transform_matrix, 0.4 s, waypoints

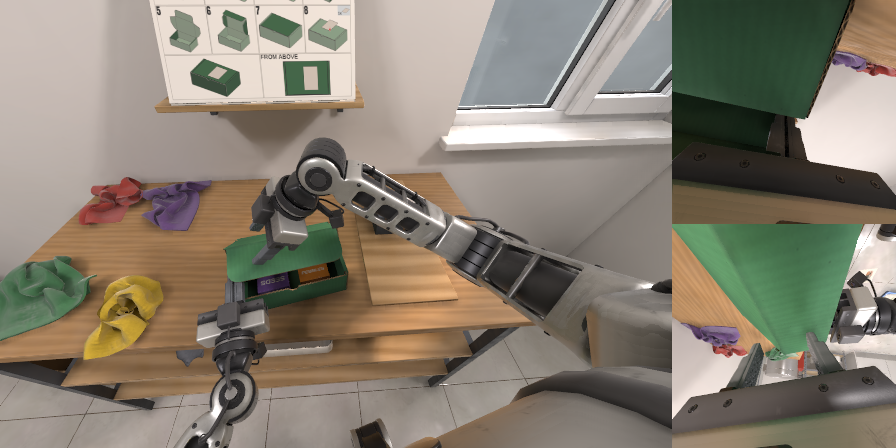R 434 31 197, 21 57 -79, -97 3 -24, 61. L 432 97 116, 100 -2 9, 3 100 -1, 2. Base. Head -17 45. Camera 117 -24 532, 68 -21 -71, -29 -96 0
right matrix: 0.111 -0.971 0.214 0.434 -0.820 0.032 0.571 0.031 -0.561 -0.239 -0.793 0.197; gripper: 0.061
left matrix: 0.094 0.025 0.995 0.432 -0.012 1.000 -0.024 0.097 -0.996 -0.010 0.094 0.116; gripper: 0.002
base: 0.000 0.000 0.000
head: -0.298 0.786

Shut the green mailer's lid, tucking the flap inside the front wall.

right matrix: 0.204 -0.912 0.355 0.453 -0.827 0.033 0.561 0.029 -0.524 -0.408 -0.748 0.170; gripper: 0.060
left matrix: 0.091 0.023 0.996 0.432 -0.016 1.000 -0.022 0.097 -0.996 -0.014 0.092 0.117; gripper: 0.000
head: -0.300 0.786
